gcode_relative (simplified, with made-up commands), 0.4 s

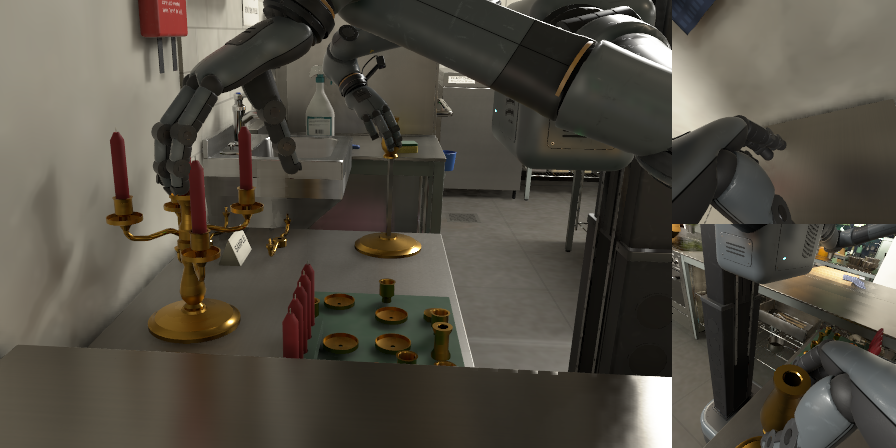R 312 -330 1052, -42 -9 -90, -26 97 2, 36, tips 17 19 124, 26 71 125, 6 71 125, -14 43 56. L 461 489 1162, 0 0 -100, -82 -58 0, 96, tips 17 13 122, 29 -106 123, 6 -107 125, -18 -107 121. Base. Camera 321 1035 1280, 8 -95 -30, -100 -8 1

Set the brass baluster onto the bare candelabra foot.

T1 G91 G1 X0.5 Y-0.1 Z-19.7 A0.0 B0.0 C0.0 S20.5
